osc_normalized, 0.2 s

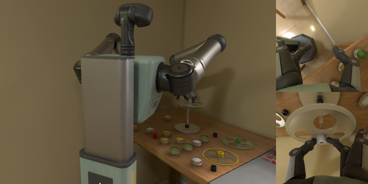R 638 -166 204, 49 -25 -83, 46 89 1, 25, tips 0 -23 144, 23 96 135, 0 20 146, -23 96 135. L 300 196 127, -19 46 -87, 93 36 -1, 59, tips 0 40 145, 23 -101 131, 0 -38 147, -23 -102 129. Base. Camera -836 -468 582, 88 41 -22, 42 -91 1

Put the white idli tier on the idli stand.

[0.004, -0.052, -0.007, 0.001, 0.000, -0.017, 0.84, 0.000, 0.000, 0.000, 0.000, 0.000, 0.000, 0.000, 0.000, 0.000, 0.000, 0.000, 0.000, 0.001, -0.003, 0.000, 0.000, 0.000, 0.000, 0.05, 0.000, 0.000, 0.000, 0.000, 0.000, 0.000, 0.000, 0.000, 0.000, 0.000, 0.000, 0.000, 0.000, 0.000, 0.000]
